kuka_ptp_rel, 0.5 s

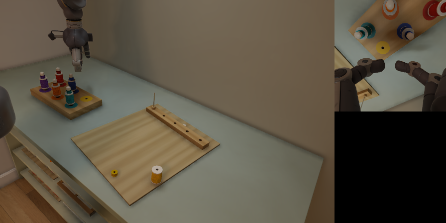R joints -27 51 -4 84 -10 54 -34, 633 266 173, -1 0 -100, 75 67 0, 18, tips 0 -22 158, 30 123 158, 0 19 160, -30 125 157. Torso joints 897. Base. Camera -55 -521 606, 76 37 -53, 49 -87 8

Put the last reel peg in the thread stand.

PTP_REL {A1 9.58, A2 0.64, A3 -2.18, A4 -0.21, A5 2.89, A6 -0.22, A7 0.09}
GRIP(19.2)
SET_index({index_x 0.0, index_y 0.6, index_z -1.0})
